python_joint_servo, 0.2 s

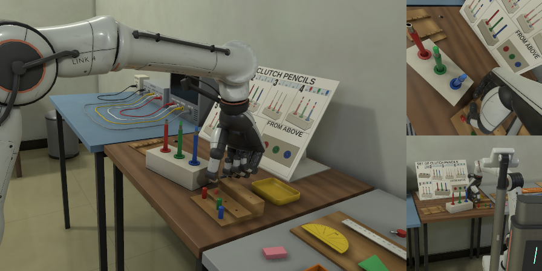R joints -20 12 86 -20 84 -41, 549 208 22, -34 -25 -91, 73 54 -42, 3, tips 24 49 155, 25 85 157, 9 62 105, -14 57 93, -30 55 85. Torso joints 162. Camera 249 -454 388, 34 89 -32, 94 -34 6
arm.servo_j([-0.354, 0.202, 1.499, -0.355, 1.461, -0.718])
arm.gripper.move(0.003)
arm.move_thumb(0.024, 0.049, 0.155)
arm.move_index(0.025, 0.085, 0.157)
arm.move_middle(0.009, 0.062, 0.105)
arm.move_ring(-0.014, 0.057, 0.093)
arm.move_little(-0.030, 0.055, 0.085)
torso.move(0.162)

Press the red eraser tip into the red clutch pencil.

arm.servo_j([-0.345, 0.203, 1.499, -0.355, 1.462, -0.728])
arm.move_thumb(0.025, 0.049, 0.155)
arm.move_index(0.026, 0.085, 0.157)
